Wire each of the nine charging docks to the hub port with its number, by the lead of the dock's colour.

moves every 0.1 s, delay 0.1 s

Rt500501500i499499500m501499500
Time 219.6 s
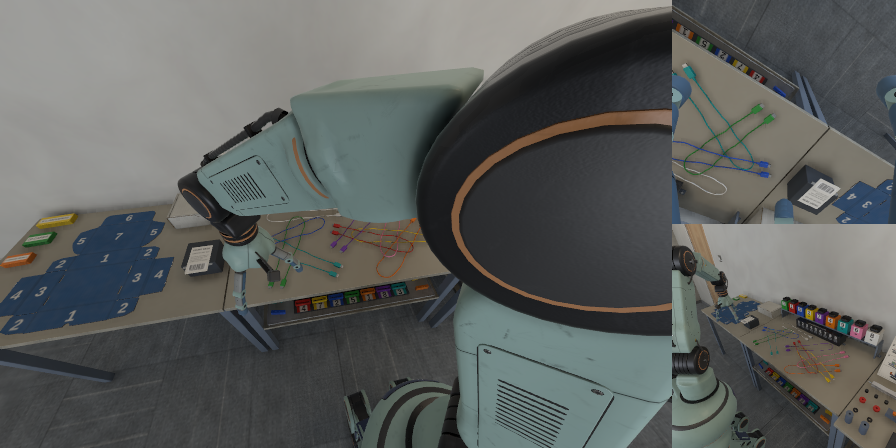C549 R457613311500600500403500477142t500418647i571541647m429541647e523513269

Rt500505500i493496501m507496501
Rt500524506i477487506m523487506
Rt500540507i473485505m527485505
Rt500540504i473485503m527485503
Rt500544495i473485499m527485499
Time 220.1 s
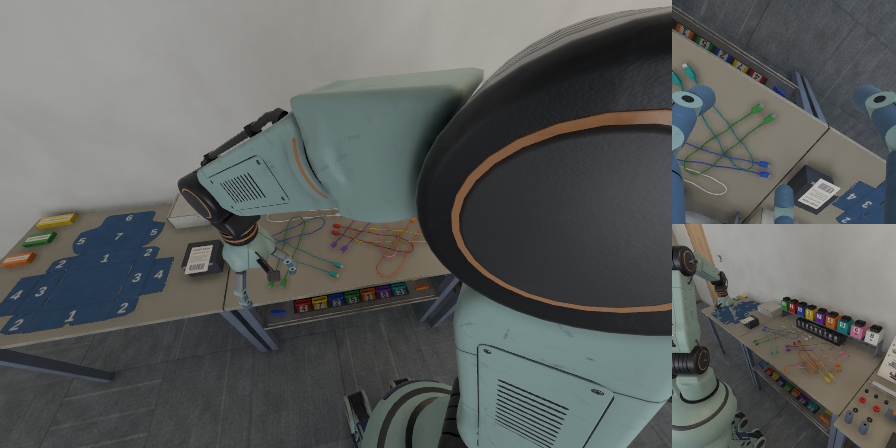C549 R457613311500600500403500477103t500442652i552530652m448530652e523513269

Rt500544485i474485496m526485496
Rt500542477i479488495m521488495
Rt500536469
Rt500528468
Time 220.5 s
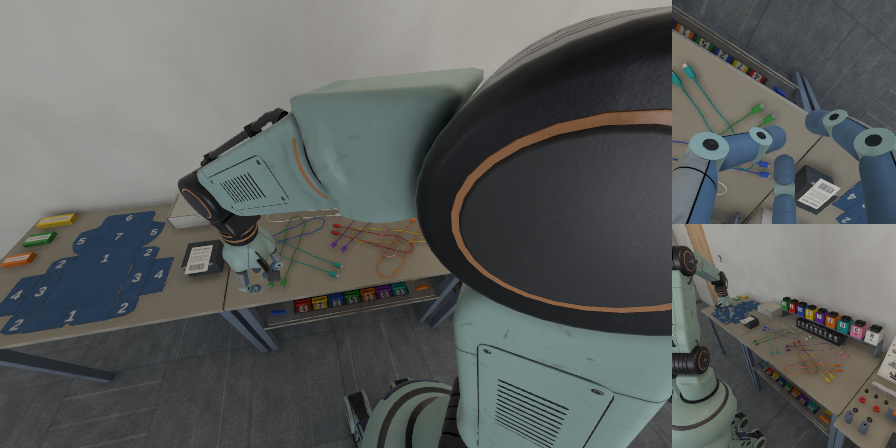C549 R457613311500600500403500477016t500500639i521512649m479512649e523513269

Rt500517477
Rt500508486
Rt500502492
Rt500500496
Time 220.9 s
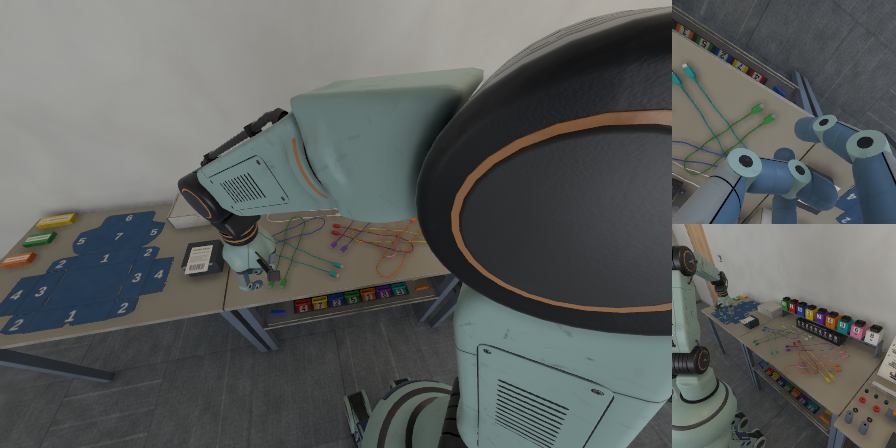C549 R457613311500600500403500477027t500528607i515509647m485509647e523513269

R500503500t500499497
R500508499t500499497e500509500
R500515499e502518500
R501521498t500500499e502525500
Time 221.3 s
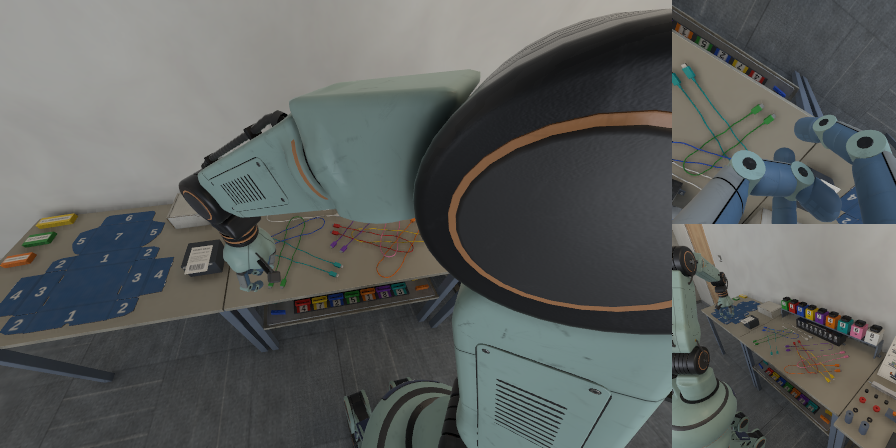C549 R457614311500600500403500477026t500528601i515509647m485509647e523514269

R501523499500500500500e501525501
R500524501t500500501e500524501
R499522502t500500501e500522501
R499520501t500500501e501521500
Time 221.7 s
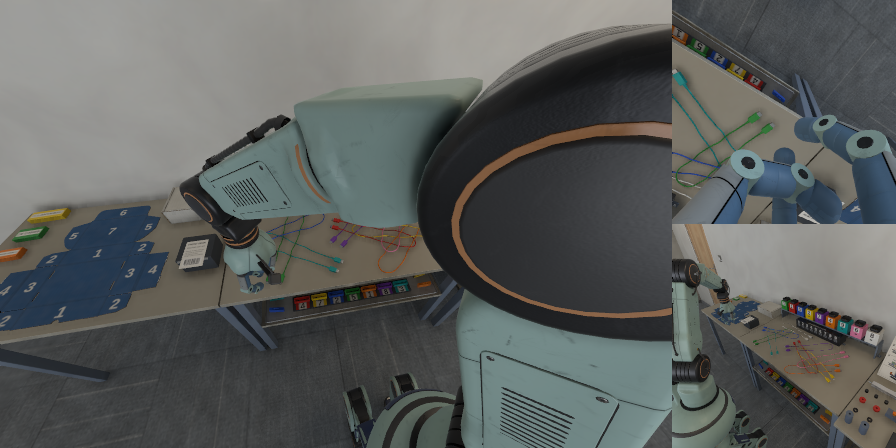C549 R457614310500600499403500477026t500528600i515509647m485509647e523514269

R500518500t500500501e501520500
R500519500t500500501e501520500
R500521501e500520501
R500520500e501520501
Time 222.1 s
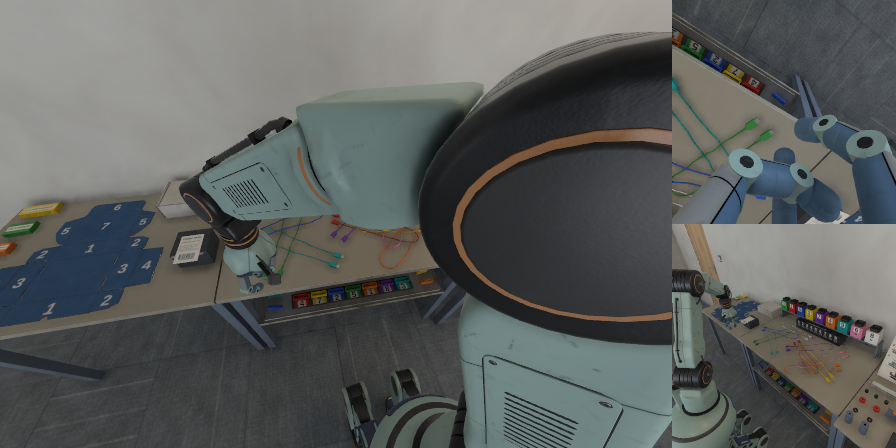C549 R457614310500600500403500477026t500528602i515509647m485509647e524515269

R500521500e501520501
R500520500e501520501
R500519501e501520501
R500515501e503519500
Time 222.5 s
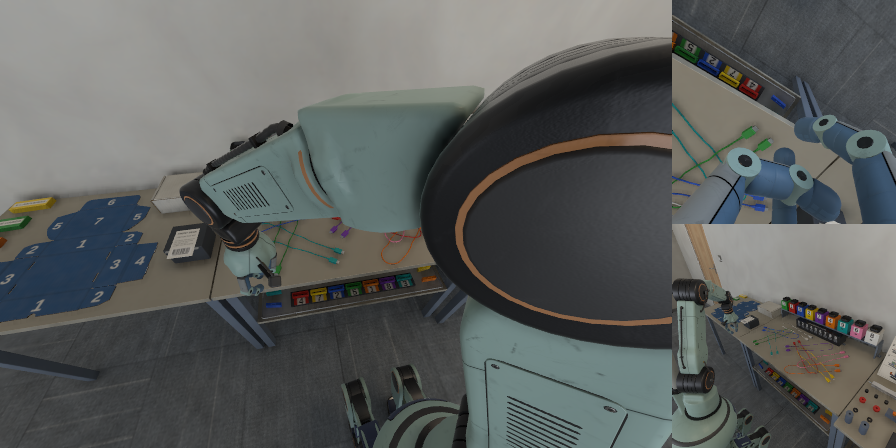C549 R457615309500600500403500477026t500528602i515509647m485509647e524515269

R500509500e503514499
hold
hold
hold
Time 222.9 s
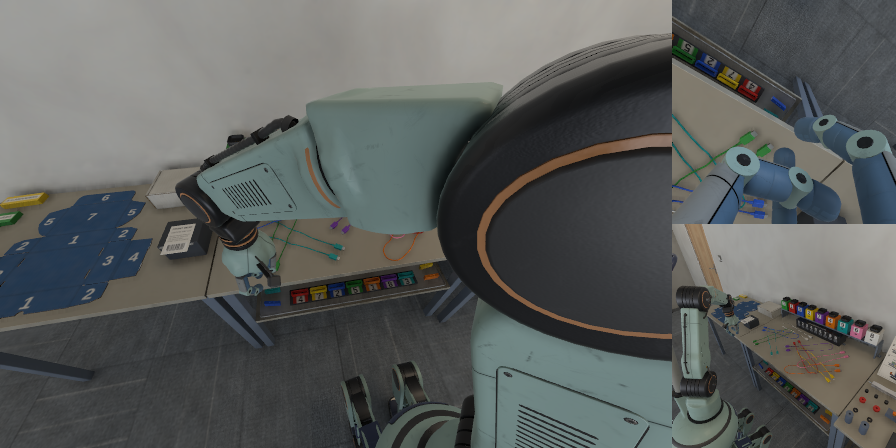C549 R458612309500600500403500477026t500528602i515509647m485509647e525515268

hold
hold
B501499500
B504496499
B508492498
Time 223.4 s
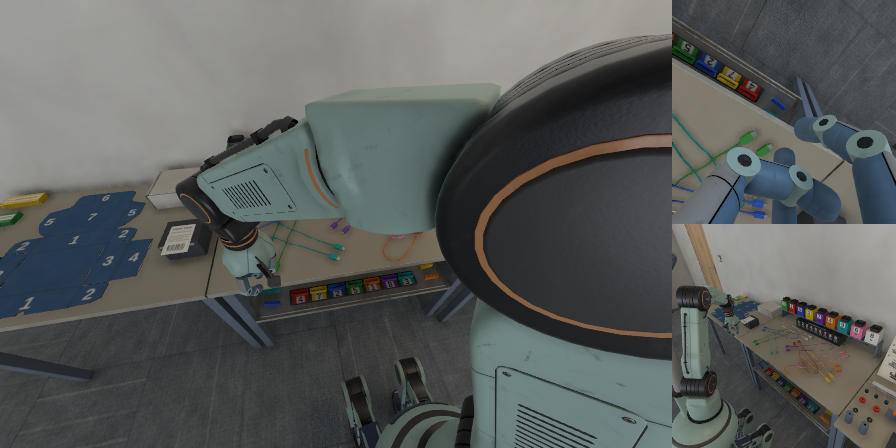C549 R458613309500600500403500477026t500528602i515509647m485509647e525515268

B513486498
B518481497
B522477496
B526473495
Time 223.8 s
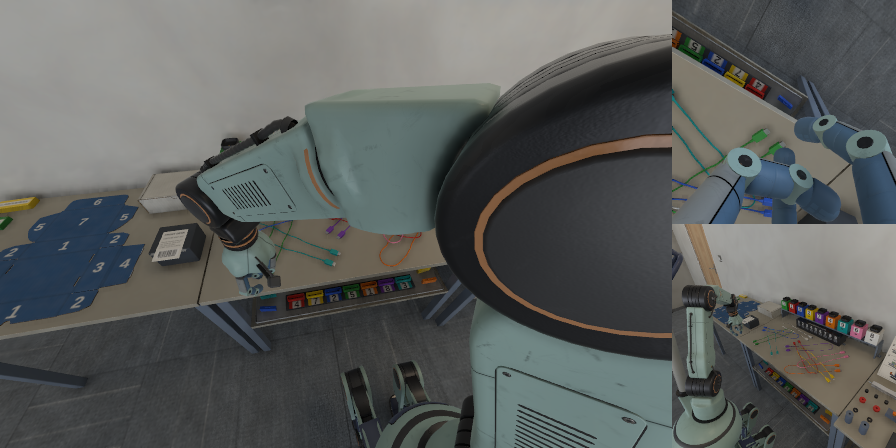C549 R458613309500600500403500477026t500528602i515509647m485509647e525515268

B529470495
B532467495
B534465494
B535463494
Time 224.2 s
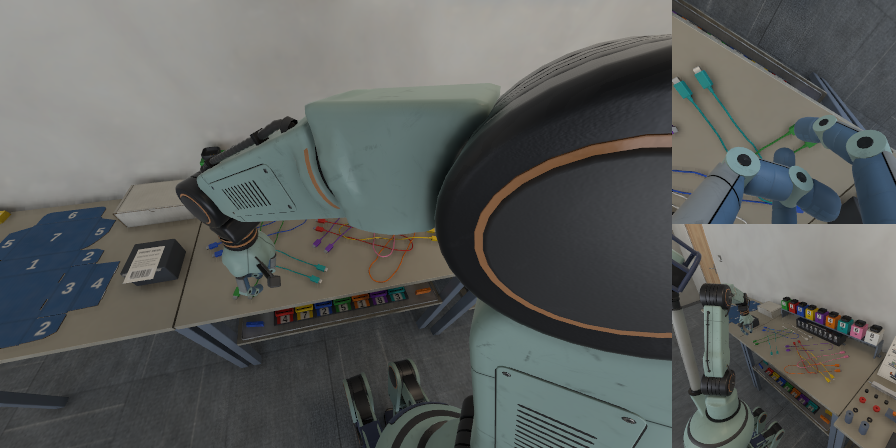C549 R458613309500600500403500477026t500528602i515509647m485509647e525515268

B535463494
B535464494
B534465494
B532466494
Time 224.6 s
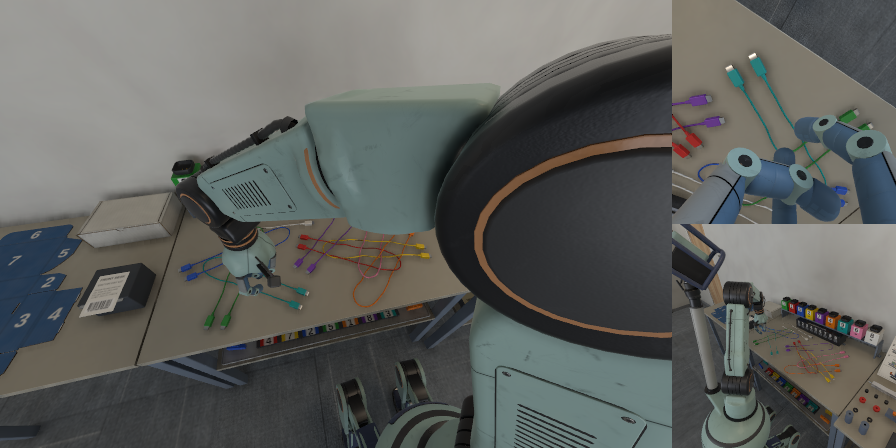C549 R457613309500600500403500477026t500528602i515509647m485509647e525515268

B531468495
B528471495
B524475496
B520479496
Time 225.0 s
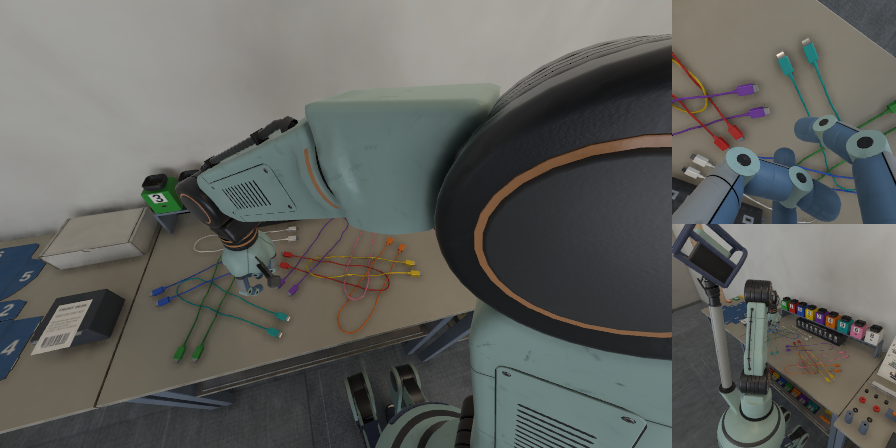C549 R457613308500600500403500477026t500528602i515509647m485509647e525515267

R499500498501500500500 B516483497
B511488498
B506494499
hold
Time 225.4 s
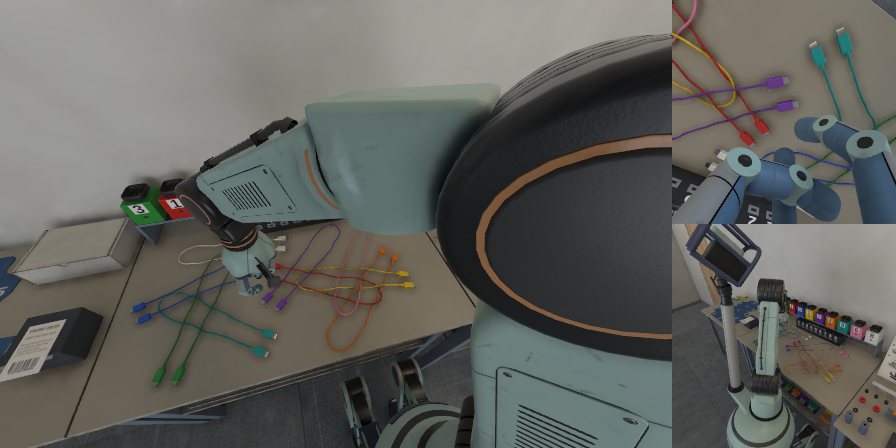C549 R457613308500600500403500477026t500528602i515509647m485509647e525515267

hold
hold
hold
hold
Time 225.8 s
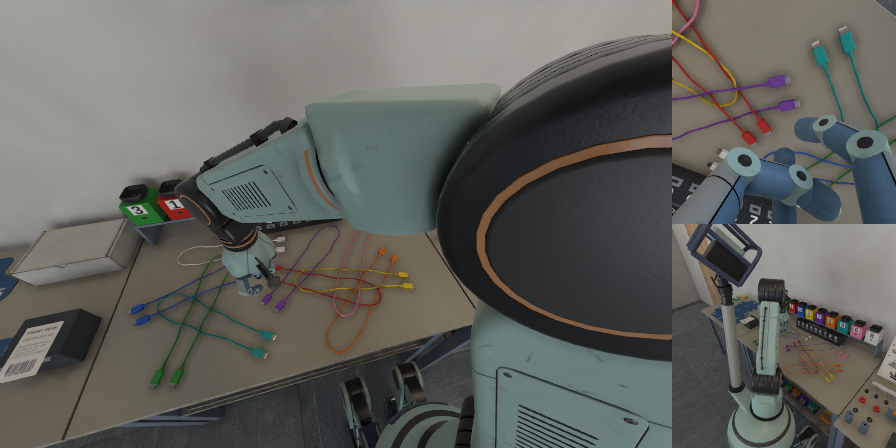C549 R457613308500600500403500477026t500528602i515509647m485509647e525515268

hold
R495505520500499499500
R489510542501497497500
R484514556502492493500
R483515560504488490500
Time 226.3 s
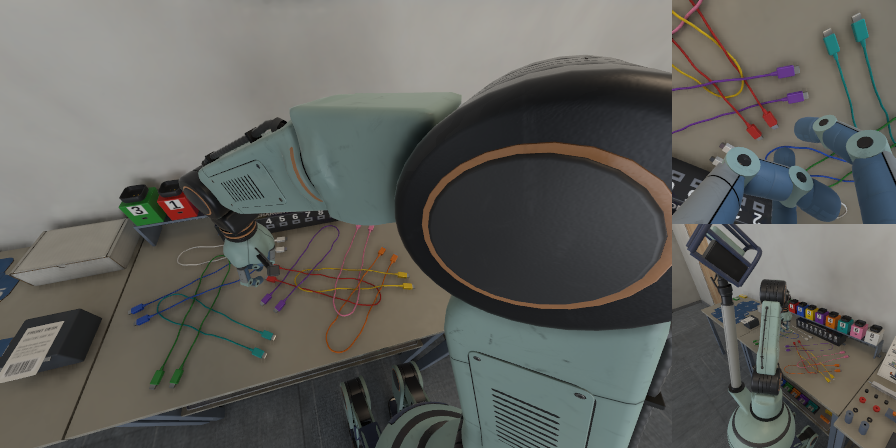C549 R455615317502600501403502475026t500528602i515509647m485509647e520518272

R483517560505486488500
R483519559507484486500
R483525555508484486500
R484532552509484487500
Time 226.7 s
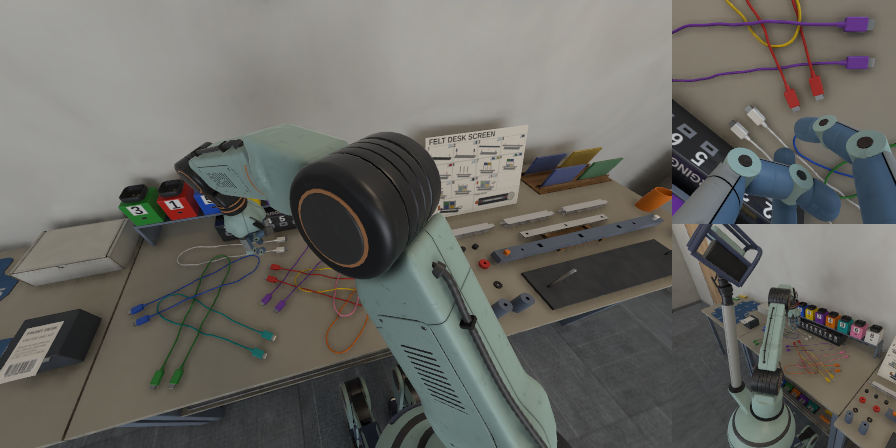C549 R449622343519598508412520457026t500528602i515509647m485509647e503536287

R487539545508486490500
R489542536507489492500
R493539526505493495500
R495532516
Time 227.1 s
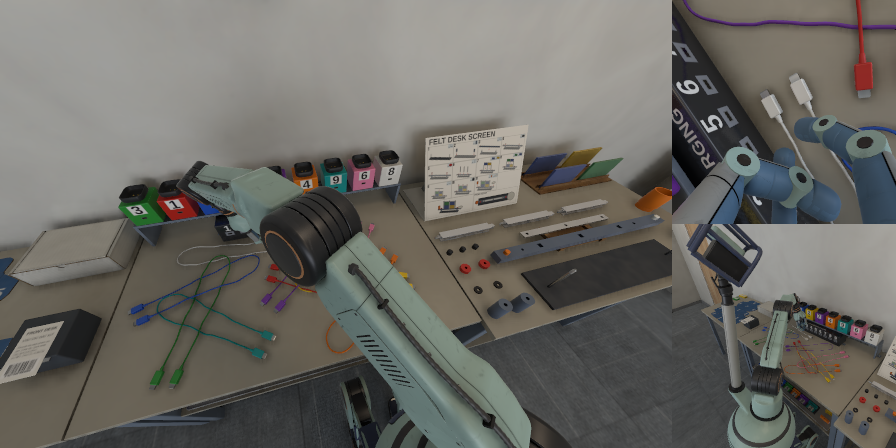C549 R444637363531592522427538444026t500528602i515509647m485509647e489559295

R498519508
hold
hold
hold
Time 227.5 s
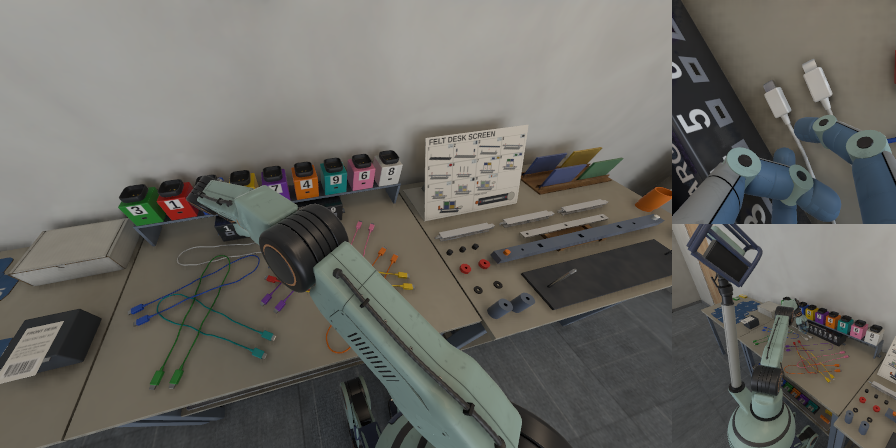C549 R443646367532591525429540443026t500528602i515509647m485509647e487567298

hold
hold
R502509506501500499500
R505519511502500499500
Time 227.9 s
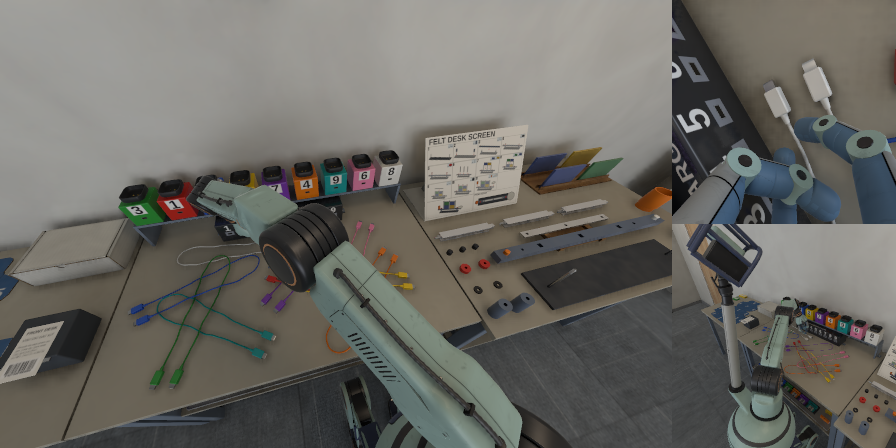C549 R443646367532591525429541443026t500528602i515509647m485509647e487567298

R506521509
R505515504
R503511500
R501508500
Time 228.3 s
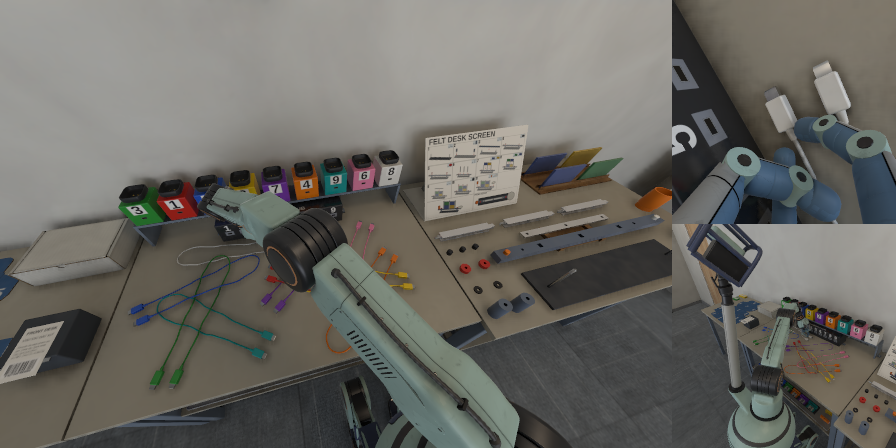C549 R445654371533591526429542444026t500528602i515509647m485509647e487571300

hold
Ri500501500
hold
Ri500503500m499502500
Ri490497499m509496499
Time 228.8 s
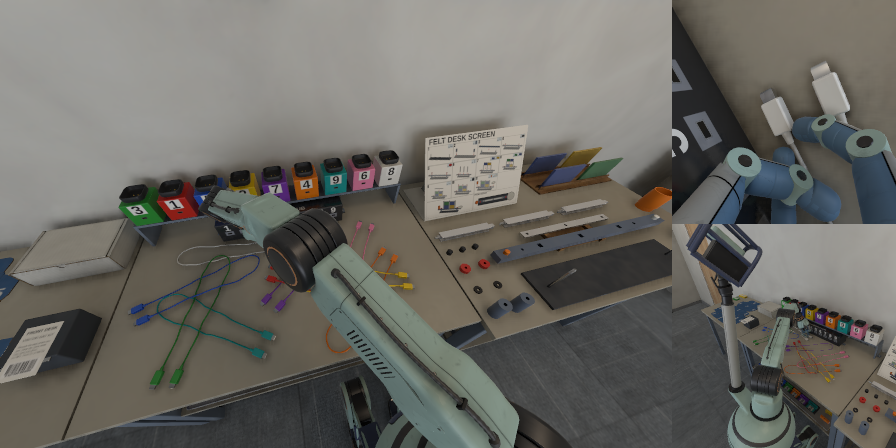C549 R445655371533591527429542444025t500528602i515508646m486508646e487572300

Ri480490490m520489490
R500502500i483491491m518490491
Ri487494491m513493491
Ri487498493m511498493
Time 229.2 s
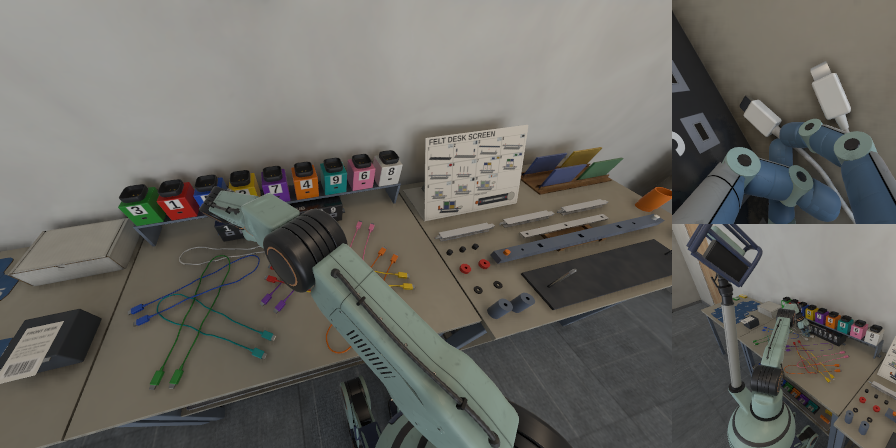C549 R445656370533591527429542444012t500528602i507501644m494500643e487572300

Ri487500493m511499494
Ri487500494
hold
hold
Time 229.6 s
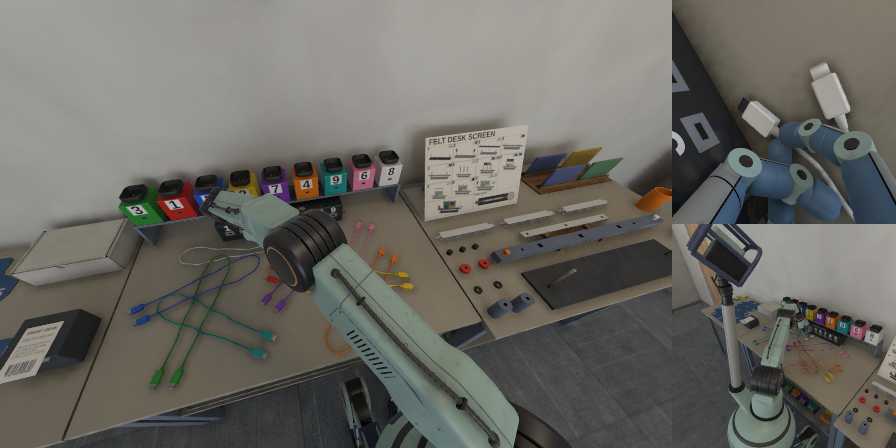C549 R445656370533591527429542444012t500528602i507500643m494500643e487572300

hold
hold
Ri506504501m493504501
Ri511507500m489507500
Ri511506499m489506499
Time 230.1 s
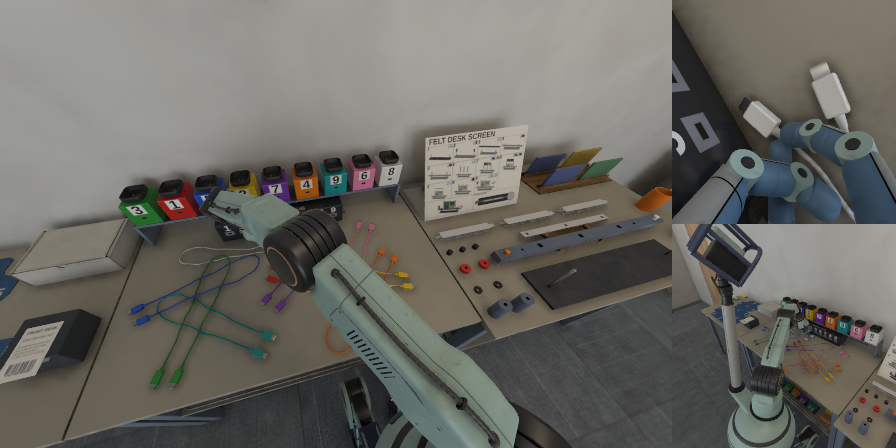C549 R445656370533591527429542444015t500528602i509502644m491502643e487572300

Ri509506501m491506501
Ri503503503m498503503
Ri499502505m501501503
Ri494500503m503499502
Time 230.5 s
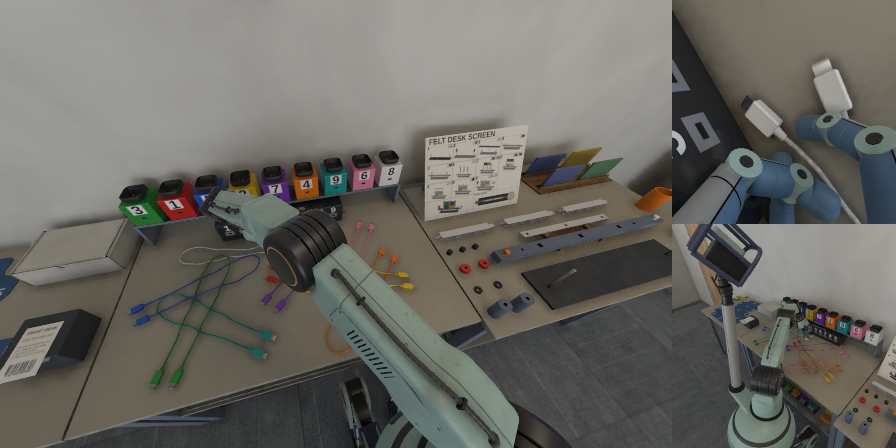C549 R445655371533591527429542444028t500528602i517508645m482508645e487572300

Ri493500502m505499501
Ri494501502m502499500
Ri498502501
Ri503504500
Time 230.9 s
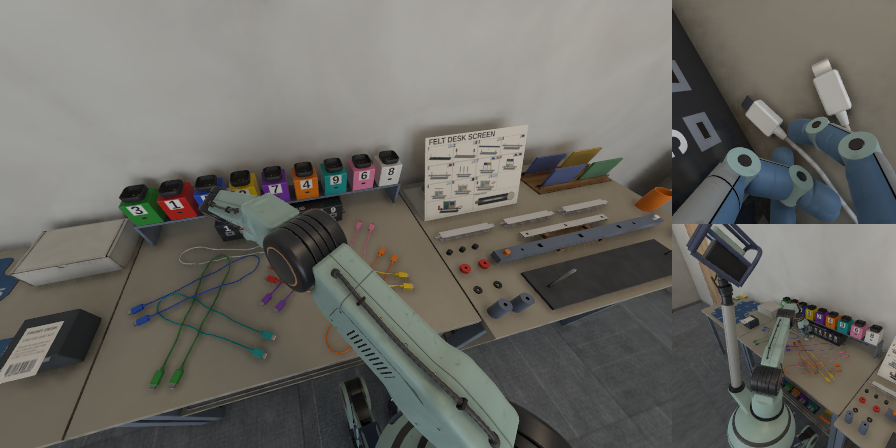C549 R445655370533591527429542444022t500528602i511505647m486507646e487572300

Ri508507498
Ri510508499
R502500502500496499500i511507498m498501500
R504499504500492499500i511505499m497502500
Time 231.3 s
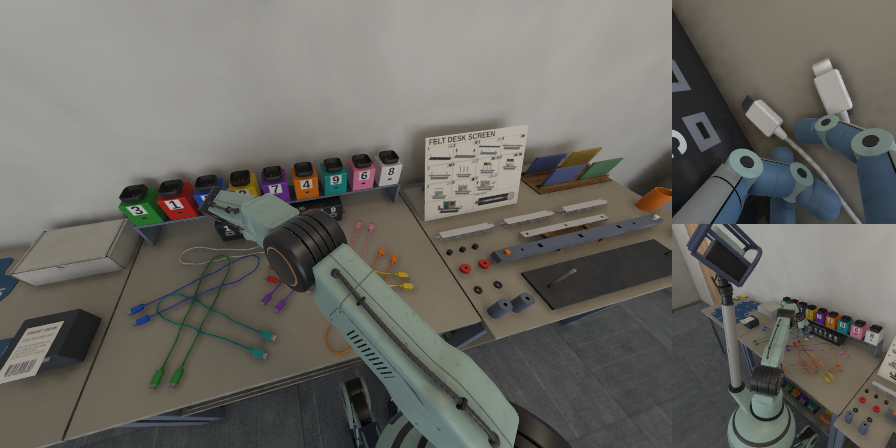C549 R445655371533591527429542443026t500528602i516510644m486507646e487572300

R505499505500491500500i507501501
R505499504500492500500i498496502m500501500
R503501502500495500500i490492502m501500500
R501504501i489493502m501499500
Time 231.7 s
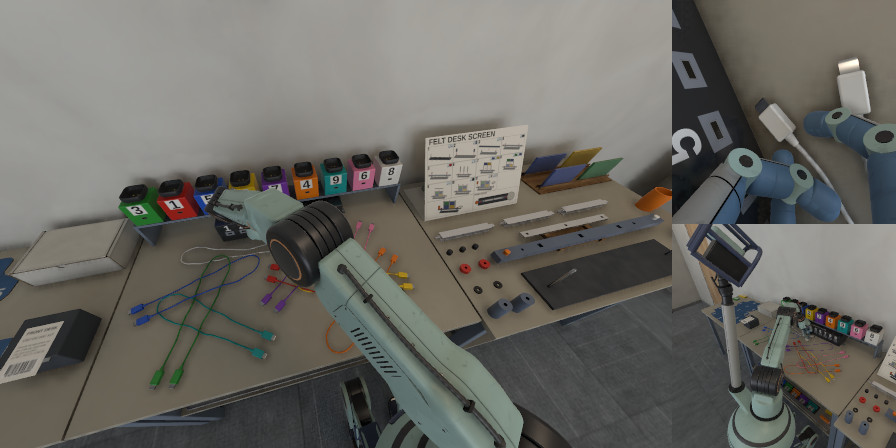C549 R447655372530590531437543435032t500528602i522511645m484508646e489568300

Ri488495501
Ri488497500m501499501
Ri491501499
Ri498505499m500501502
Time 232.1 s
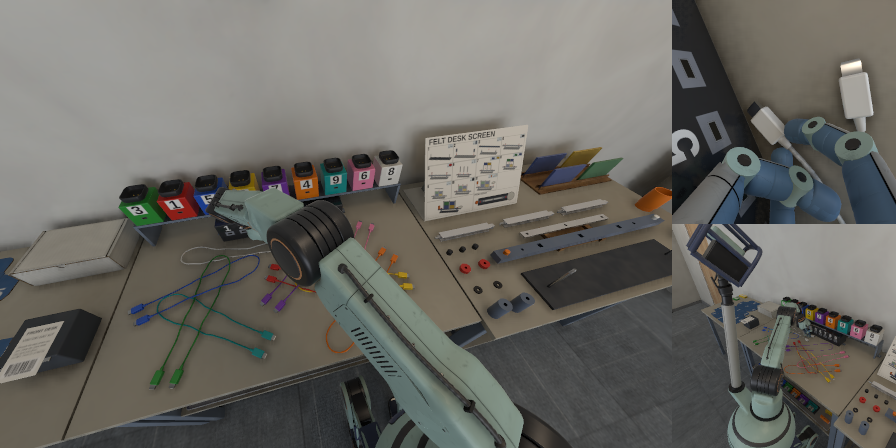C549 R447655373529591531437543435020t500528602i508503647m485506645e489567300

Ri509509499m499503502
Ri510505500m498504502
Ri501498499m503502502
Ri482487490m520492490
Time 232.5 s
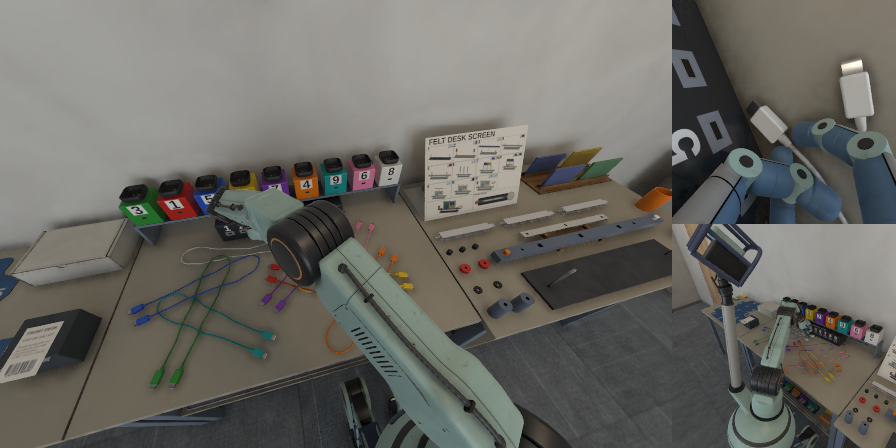C549 R447655373529590531437543435023t500528602i512509645m486506646e489567300

Ri482487490m520492490
hold
Ri488497494m512500495
Ri487499493m510502496
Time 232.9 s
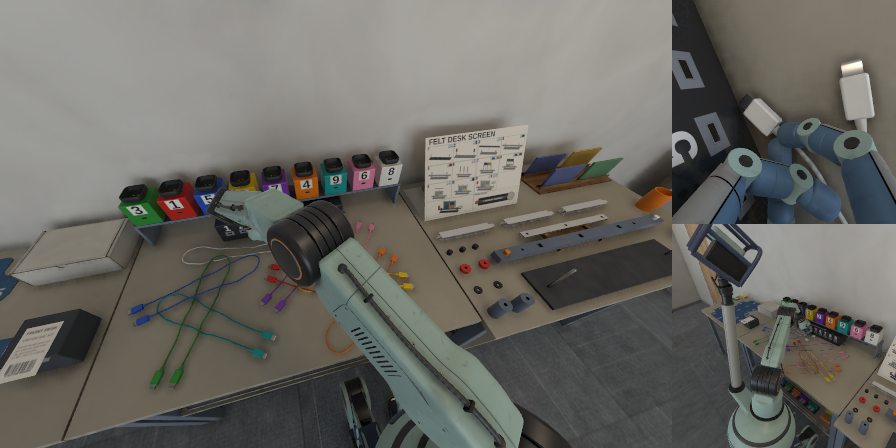C549 R447656373529590531437543435011t500528602i507499642m495499643e489568300

hold
Ri487498492
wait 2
R504487499500498500500
R510475499499494499500
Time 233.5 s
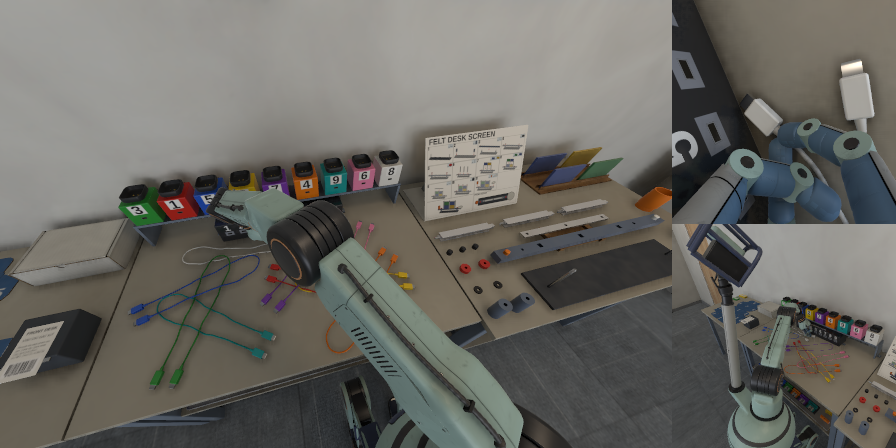C549 R447656373529590531437543435011t500528602i507500643m494500643e489568300

R522472497499486499500
R534478495499478498500
R540484493498472498500
R539490493498469498500
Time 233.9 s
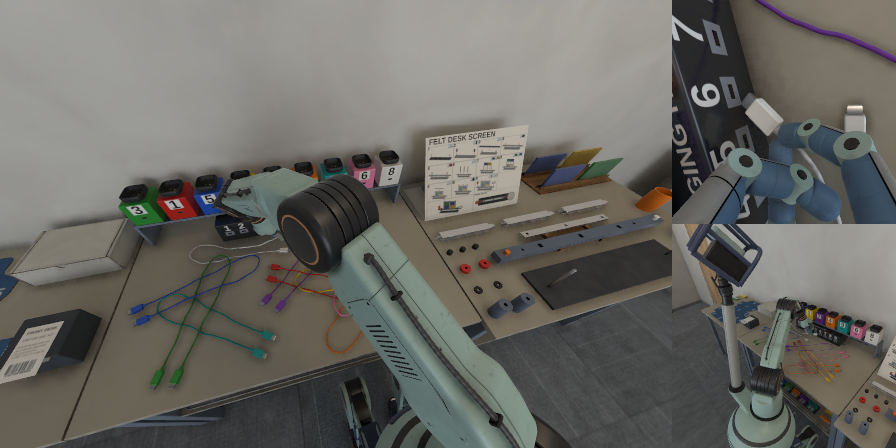C549 R456646371524590536453543423011t500528602i507500643m494500643e498550297

R538495494498469497500
R539497493499469496500
R540500493499470497500
R539503495499471497500
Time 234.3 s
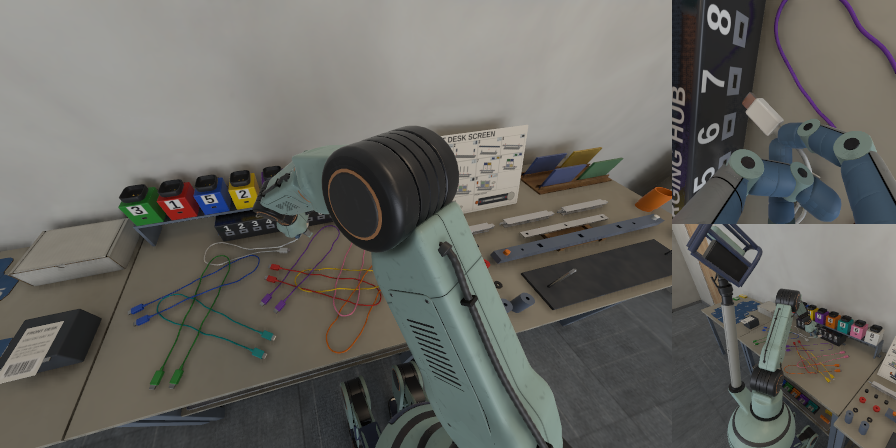C549 R472643369510590542495543410011t500528602i507500643m494500643e513534292

R536506503500475497500
R531508511500480498500
R517509518500488499500
R505508520500495499500
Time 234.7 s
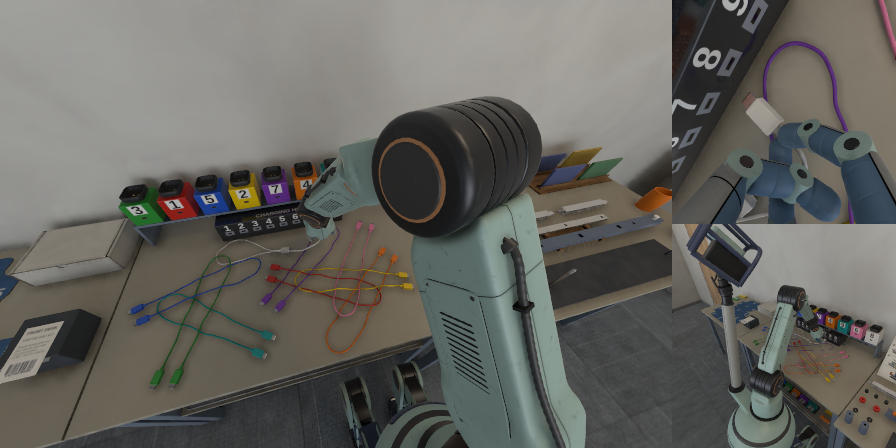C549 R488645370497590543530542414011t500528602i507500643m494500643e524528291

R499505513
hold
hold
hold
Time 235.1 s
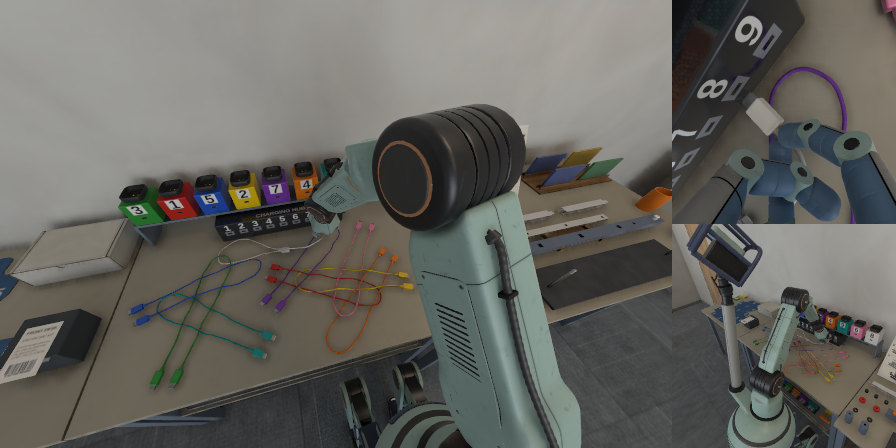C549 R489647375496590543534542416011t500528602i507500643m494500643e524531294

R499501504501497500500
R499502507503495500500
R499501506
R499500504
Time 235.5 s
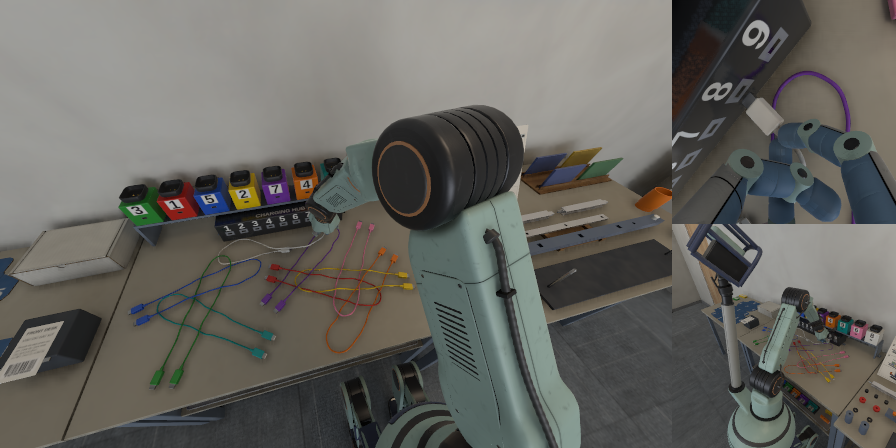C549 R489648377494589544537543418011t500528602i507500643m494500643e524531295

R499500504
R499500505
R498499505
R498498506
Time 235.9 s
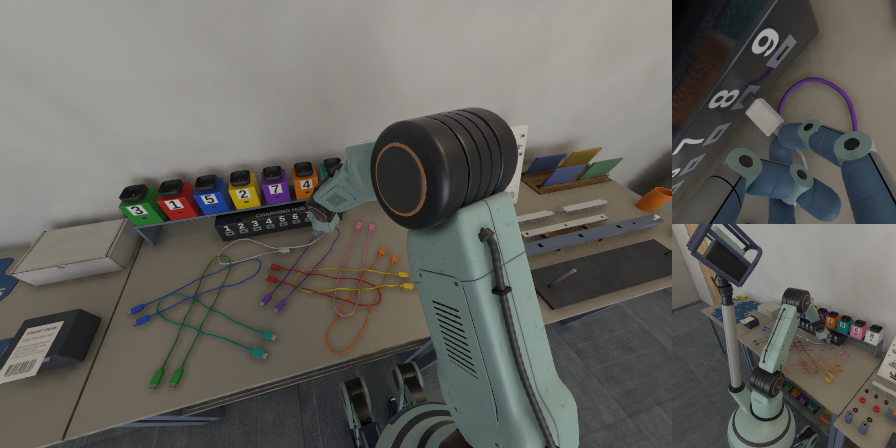C549 R488648379494589545538544418011t500528602i506501643m494501643e523532296

R498499507
R498499508
R497499508
R497499509
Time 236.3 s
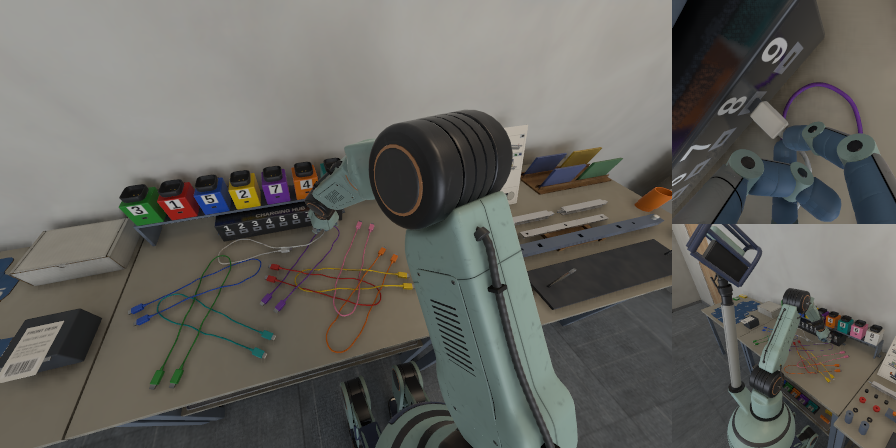C549 R488647380494589544538543418013t500528602i506505644m494505644e523533297

R497499510i488490491m511494494
R498499510i487489490m511493493
Ri488488490
R498499507i489487490
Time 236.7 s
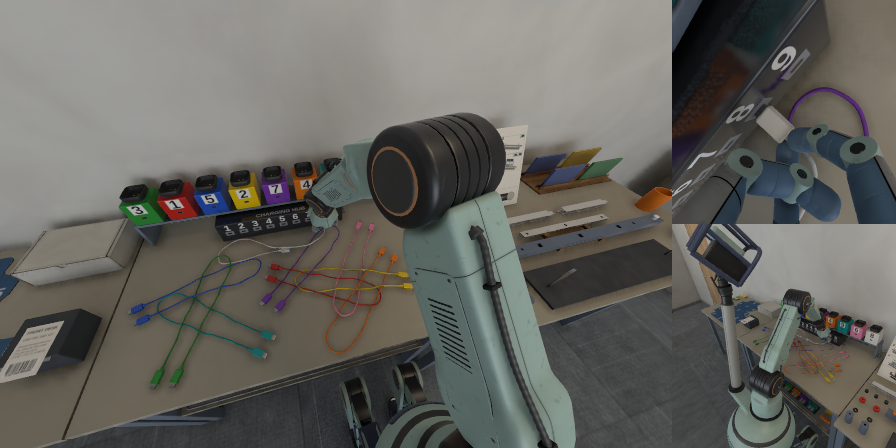C549 R487647382494590544538543418017t500528602i506509644m493507645e523534298

hold
hold
R499500501
R500501498
